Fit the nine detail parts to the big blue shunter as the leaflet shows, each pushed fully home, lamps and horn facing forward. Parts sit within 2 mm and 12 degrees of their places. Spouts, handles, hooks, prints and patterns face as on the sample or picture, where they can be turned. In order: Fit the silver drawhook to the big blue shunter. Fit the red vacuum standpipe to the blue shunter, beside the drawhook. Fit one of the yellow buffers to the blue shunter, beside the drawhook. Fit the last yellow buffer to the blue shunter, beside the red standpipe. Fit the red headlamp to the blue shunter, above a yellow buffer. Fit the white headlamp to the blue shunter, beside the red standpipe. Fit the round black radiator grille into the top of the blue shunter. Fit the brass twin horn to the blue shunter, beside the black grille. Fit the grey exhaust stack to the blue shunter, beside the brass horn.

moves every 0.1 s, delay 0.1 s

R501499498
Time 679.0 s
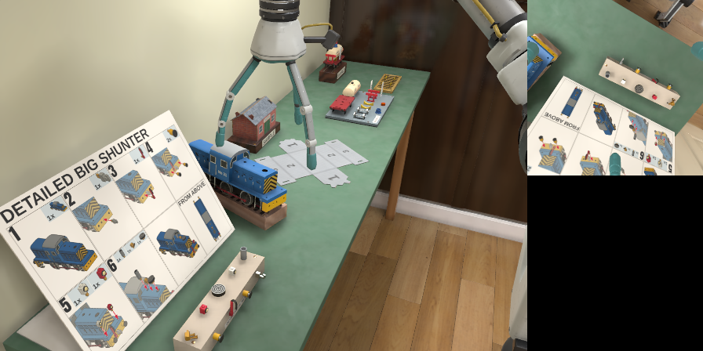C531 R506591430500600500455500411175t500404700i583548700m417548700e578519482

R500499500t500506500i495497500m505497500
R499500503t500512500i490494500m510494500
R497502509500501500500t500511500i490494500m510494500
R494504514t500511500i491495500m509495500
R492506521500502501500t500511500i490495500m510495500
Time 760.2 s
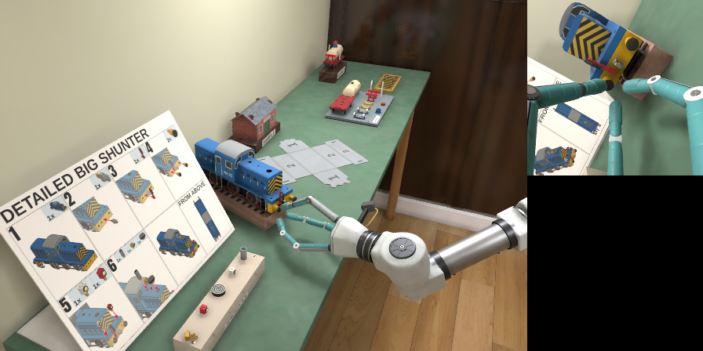C531 R512655463428515567511599490024t500481699i515510699m485509700e648616430

R495501504
R495499503t500500501
hold
R496499503t500497502
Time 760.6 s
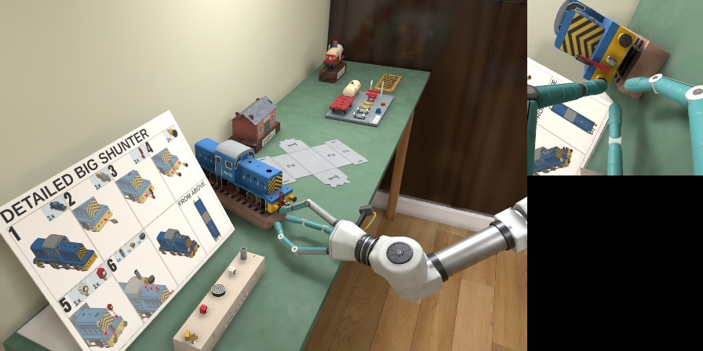C531 R512657464427514567510599491023t500484698i516510699m484510700e647616430

hold
Rt500494502
hold
Rt500493503
R499498501t500498501i497498499m504498499
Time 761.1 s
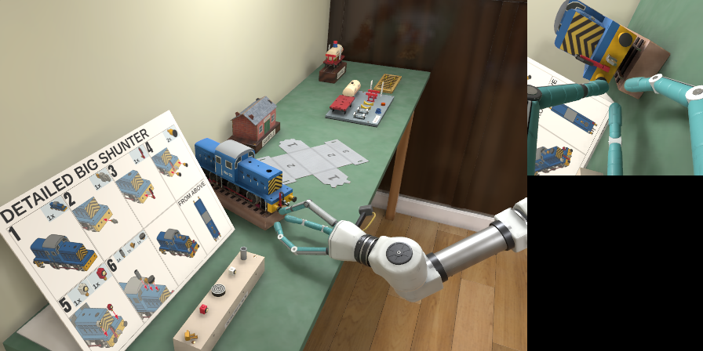C531 R511657464427514567510599491022t500485698i516510699m484510700e647616430

R502498498t500503499i492495497m509495497e502497504
R508498492499500499500t500497501i500500501m500499500
R516498484497500497500t500496502
R518495473493501494500t500497501
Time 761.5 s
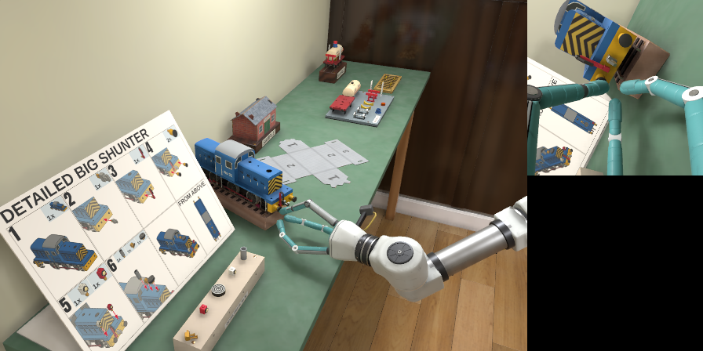C531 R512657463427514567510599490018t500484699i513508699m487507699e647616431

R511490464488502490500
R497486458484502487500m500501500
R483483456481503485500
R473482457481502484500
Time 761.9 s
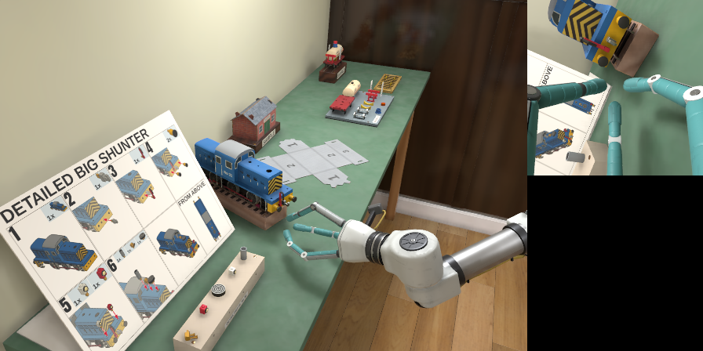C531 R515655453431530565520595477022t500483699i515509700m485509699e651617427

R467482458480502483500
R465482459480502483500
R465482459480502483500
R465482459480502484500
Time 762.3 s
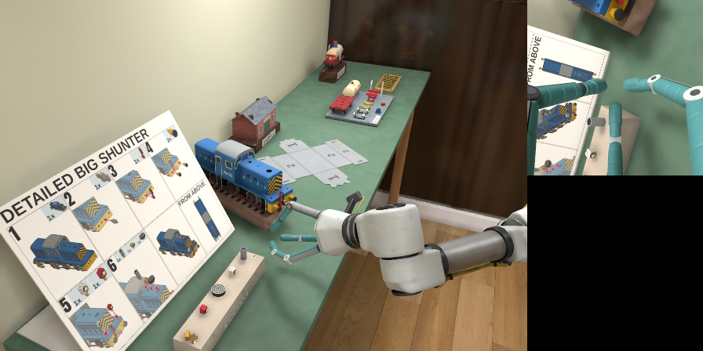C531 R506652440440555558535583457022t500483699i515509700m485509699e638623420

R465482460480502484500
R464481460480502484500
R464481460480501483500
R464482460480501483500
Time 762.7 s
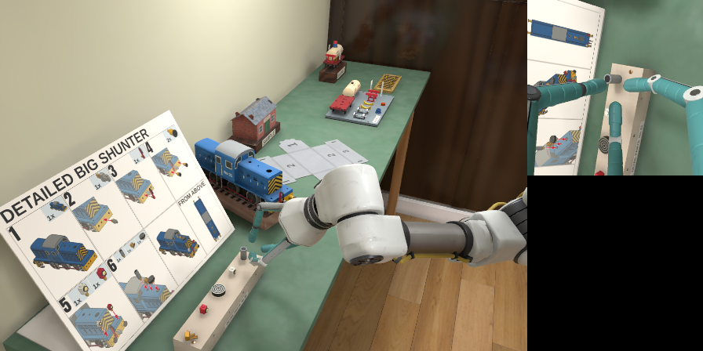C531 R496648426453576545547565440022t500483699i515509700m485509699e615625412

R464482461480502483500
R465483462480502484500
R465483462480502484500
R465487462480502484500
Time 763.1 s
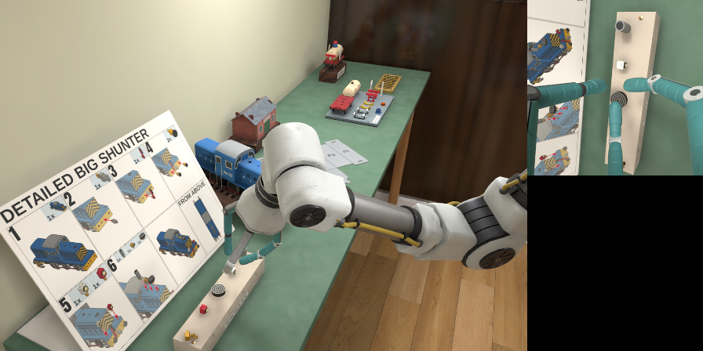C531 R485644413469591527556541428022t500483699i515509700m485509699e591621403

R464493462480502484500
R469506467480502484500
R476522476481502485500
R485532485484502487500
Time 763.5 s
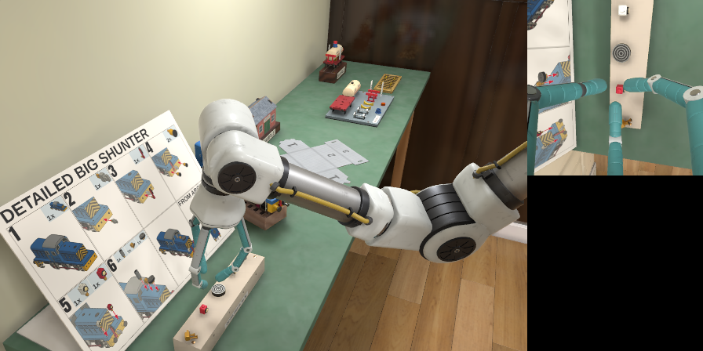C531 R476644401487599507559513420022t500483699i515509700m485509699e570610396

R493533493488501491500e485487495
R498528497493501495500
R500523498
R501517499
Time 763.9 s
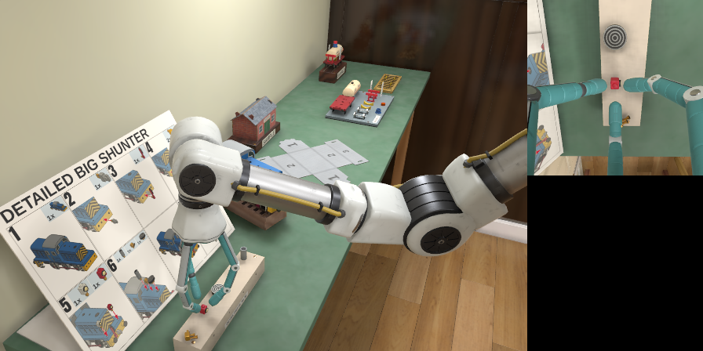C531 R473654398497600494558497419022t500483699i515509700m485509699e564605393

R501511499
hold
hold
R500499499
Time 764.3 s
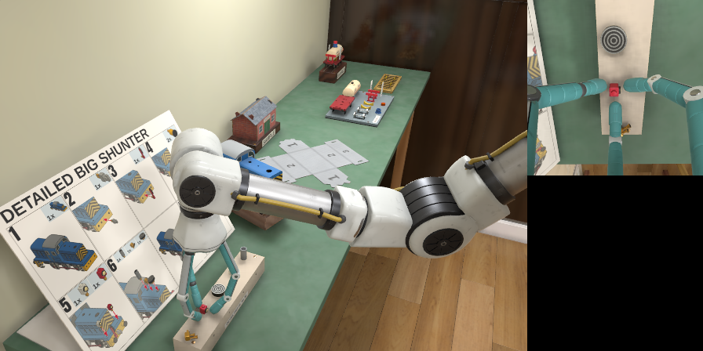C531 R474658398498600494558496419022t500483699i515509700m485509699e564605393

hold
Rt500505501i494497500m505497501
hold
Rt500505500m506496500
Rt500504499i497498499
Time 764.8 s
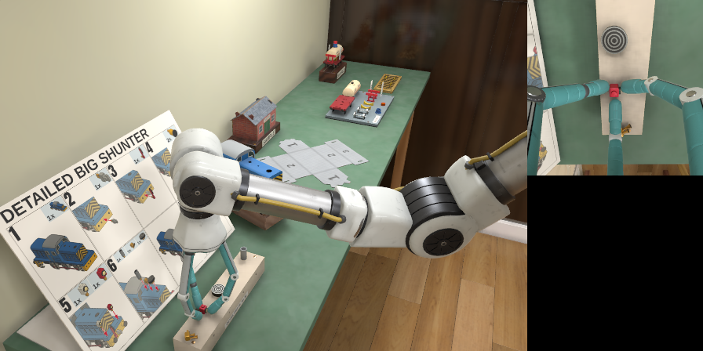C531 R473658398497600494558496419014t500486700i511507700m489507700e564605393

Rt500506498i496496498
Rt500507497i495494497
Rt500508497i495493497
Rt500508497i495492497m502499499
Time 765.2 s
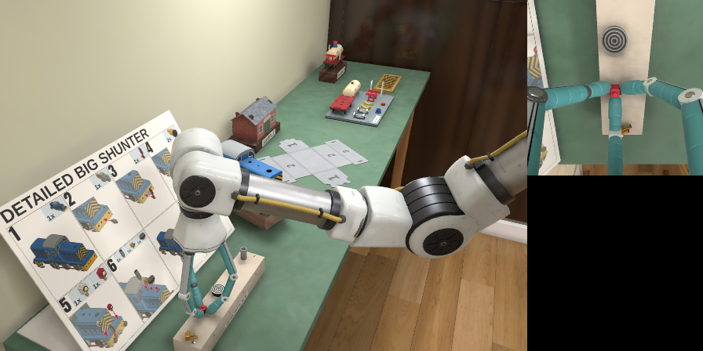C531 R473658398497600494558496419010t500489700i510507700m492505700e564605393

Ri494490497m503498499
Rt500508498i494489496m503497498
hold
hold
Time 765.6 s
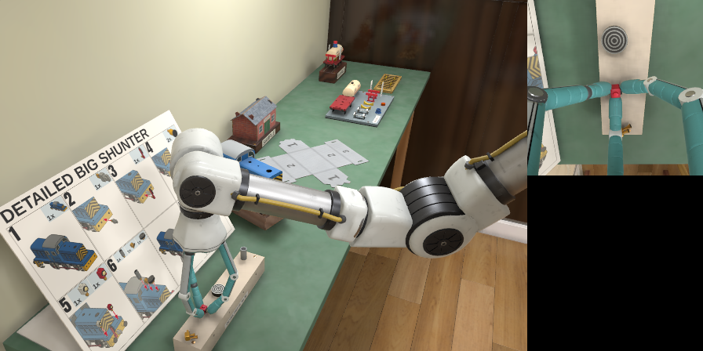C531 R473658398497600494558496419009t500489699i511506700m493505699e564605393

R501495499
R501491499
R500486499
R501481499500501500500
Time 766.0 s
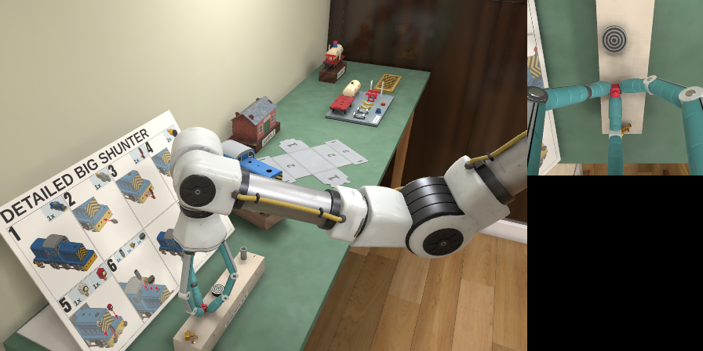C531 R473657398497600494558496419009t500489700i512506700m493504699e564605393

R501469500500502500500
R503459503500503500500
R505458510500504500500e494492515
R509465517500504500500e502491547
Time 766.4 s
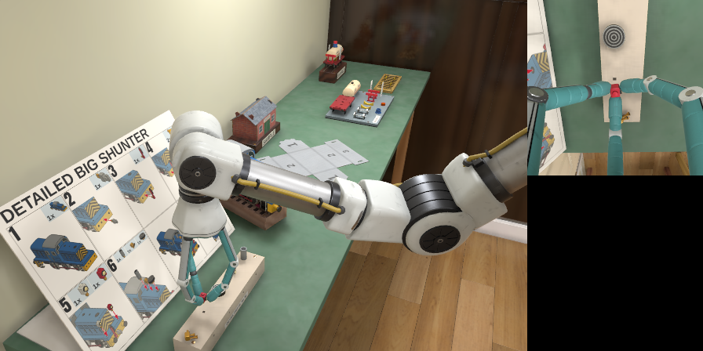C531 R474649398497600494557497418009t500489700i512506700m493504699e563604393

R512473523e508489564
R516477529500503499500e512486572
R522481539500504499500e518487568
R527484549500505499500e525486569
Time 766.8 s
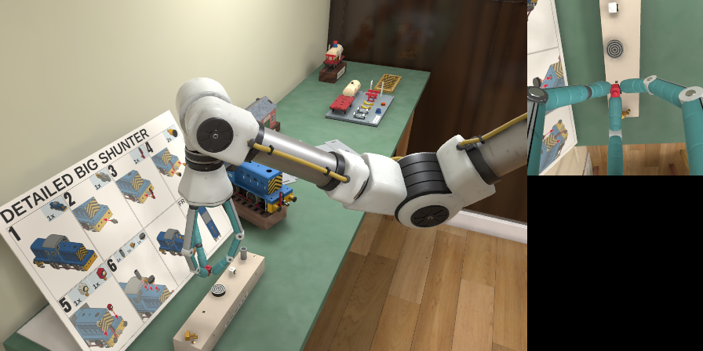C531 R476639405496600494554497416009t500489700i512506700m493504699e564601409

R531486557500506500500e531483572
R532487561499506500500e536478574
R533487562499506500500e538471573
R533487562499506500500e540465571
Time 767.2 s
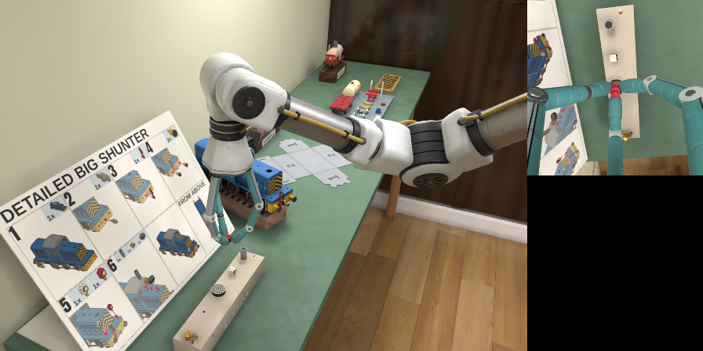C531 R485635422496600495548498412009t500489700i512506700m493504699e573596431

R532486562500506500500e542459567
R532487562500506500500e543455562
R533486562500506500500e542455554
R533487562499506500500e540463543
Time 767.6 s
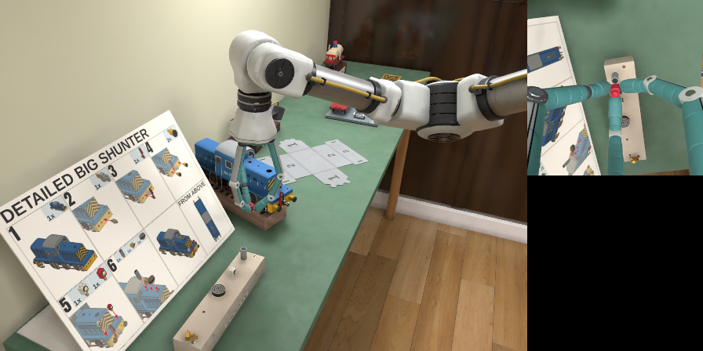C531 R495631442496600495542497410009t500489700i512506700m493504699e586585453

R533486562499506500500
R532487562499506500500
R532487562500506500500
R530493557500506500500
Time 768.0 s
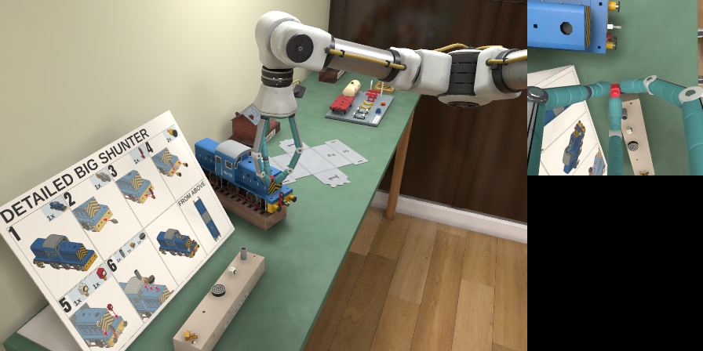C531 R505627462495600495536497407009t500489700i512506700m493504699e598575465

R524508544501505500500
R516524529501504499500
R508534514
R504536505
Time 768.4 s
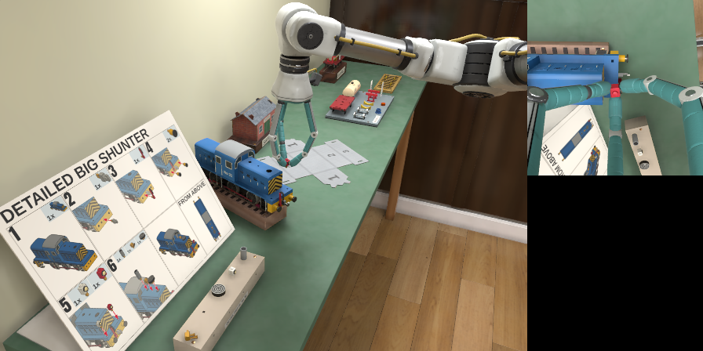C531 R513628478495600495531496405009t500489700i512506700m493504699e606572469

R502532500
R501525499
R500515498
R500507498
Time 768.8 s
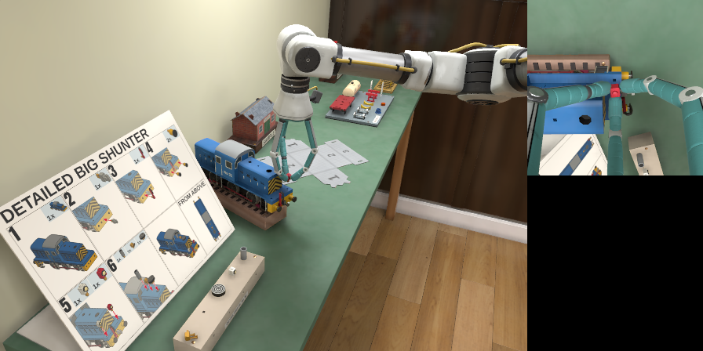C531 R514639480496600495530497405009t500489700i512506700m493504699e607576468

R500501499500500501500
hold
hold
R501499498
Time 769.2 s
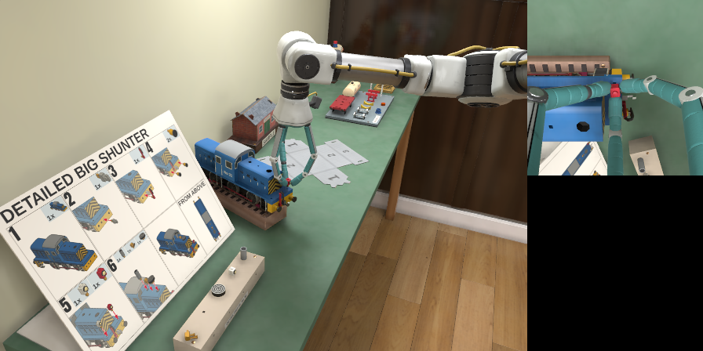C531 R514641480495600495530497405009t500489700i512506700m493504699e608576467

hold
R501501498
hold
R500502499
R500502498
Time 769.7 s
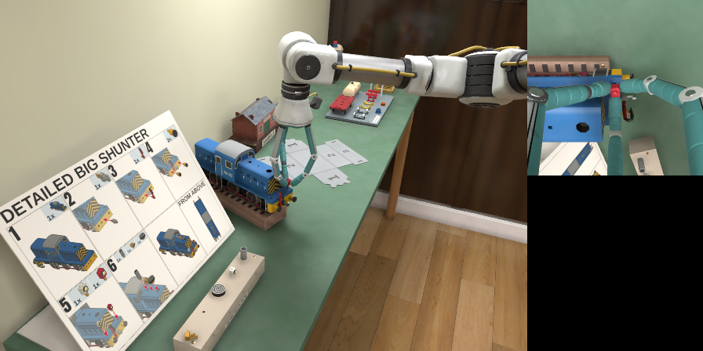C531 R514642480495600495530497405009t500489700i512506700m493504699e608577467

R499502499498503497500
R499502499497506495500
R498501500497506495500
hold
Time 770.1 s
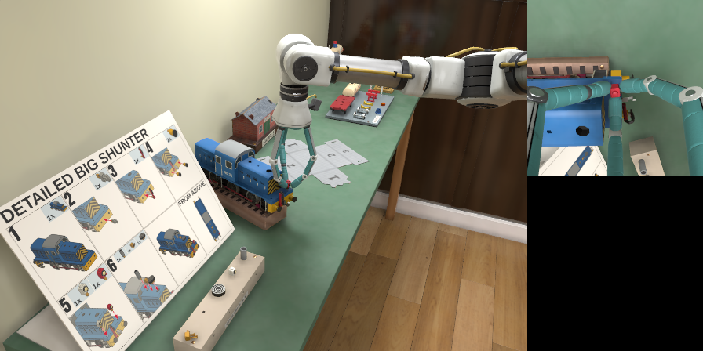C531 R514643480497600494528495404009t500489700i512506700m493504699e606577467

hold
hold
hold
Rt500501500i496495498m500500501
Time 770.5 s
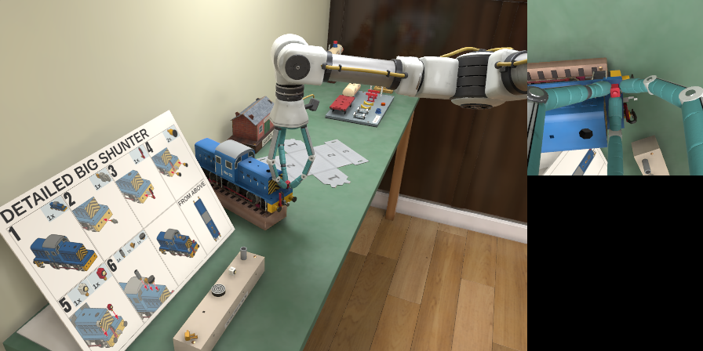C531 R513643480500600492524492403009t500489700i512506700m493504699e604577466

Rt500499500i500500501m500500501
Ri501500500m499500500
Rt500499499i502501499m499501499
Ri502501499m498501499
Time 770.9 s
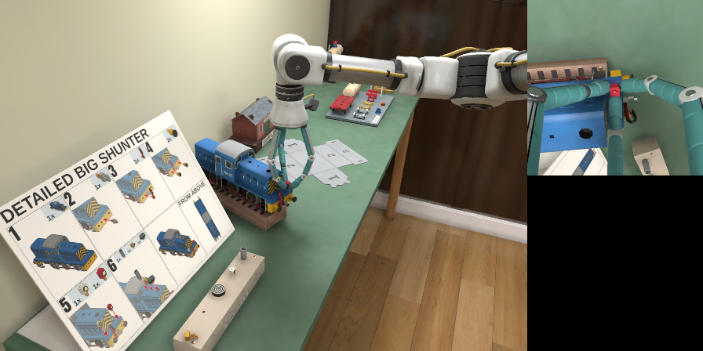C531 R513643480500600492524492403011t500487700i513506700m493504700e604577466

Rt500498500i502501500m497502500
hold
Ri499500500m497502500
R501496499
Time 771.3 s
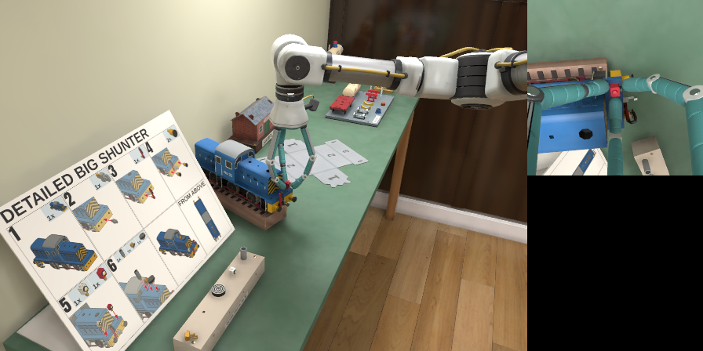C531 R513643480500600492524492403017t500485700i515508700m490506699e604577466

R501492499m498501500
R501488499501499500500i499500500
R501487498503498500500
R501489498505496500500
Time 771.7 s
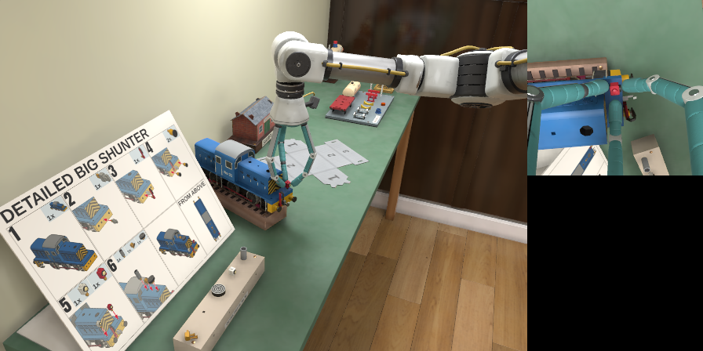C531 R514641480500600493525493403018t500485700i514507700m487508699e604576466

R501492498507495500500
R501494498506496500500
R501496498504497500500
hold
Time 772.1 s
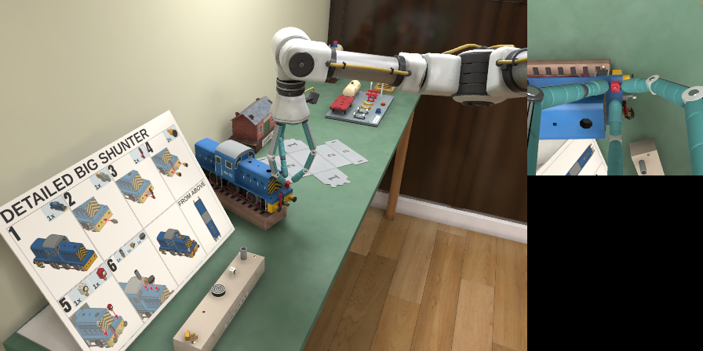C531 R514639480500600499529499404017t500485700i513507700m487508699e605576467

hold
R501499499501500500500
hold
hold
Rt500503500i497499500m501499501
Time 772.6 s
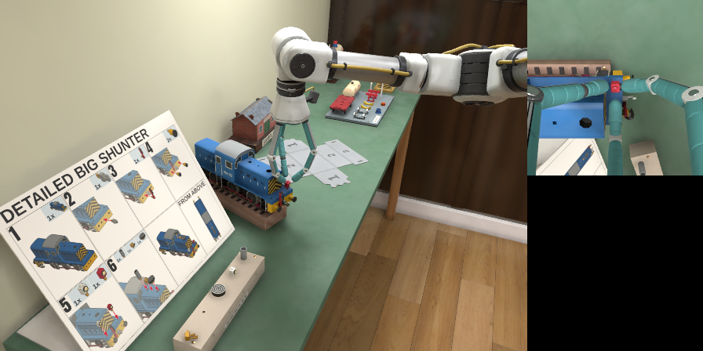C531 R514639480500600500530500405017t500485700i513507700m487508699e605576467

Rt500505500i496498500m503498501
Rt500505500i496498500m504498500
R500499498t500505500i496497500m505497500
R500500498t500505500i496497500m505497500
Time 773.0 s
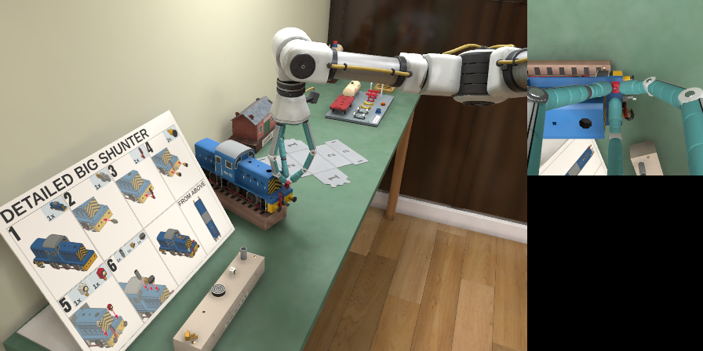C531 R514639480500600500530500405010t500490700i510506700m490506700e605576467

Rt500505500i496497500m505497500
R501502499t500504500i495498500m505497500
R501503499t500503498i496498498m504497498
R501504499t500506498i493496497m507495497
